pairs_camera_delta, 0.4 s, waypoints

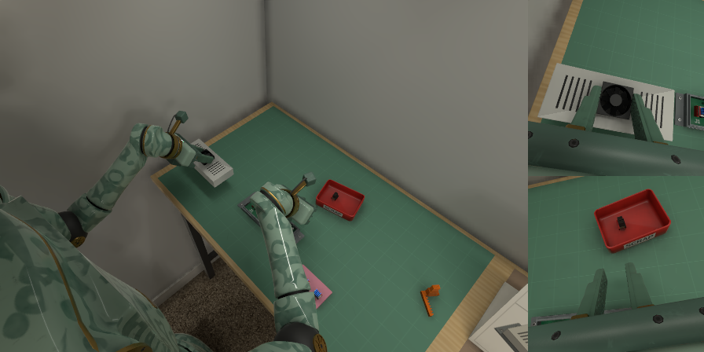R 115 77 903, 49 8 87, 72 52 -46, 26. L -178 -62 990, 51 12 85, 68 55 -49, 39. Base. Camera 832, -3 -63 -78

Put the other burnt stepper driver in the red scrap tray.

R: position x=-60 y=+41 z=-15 rotation rx=-1.3 ry=+1.4 rz=+3.9 | L: position x=+0 y=+0 z=+0 rotation rx=+0.1 ry=+0.1 rz=+0.0 grip=-10 | base forward=+0 left=+0 turn_left=+0.0
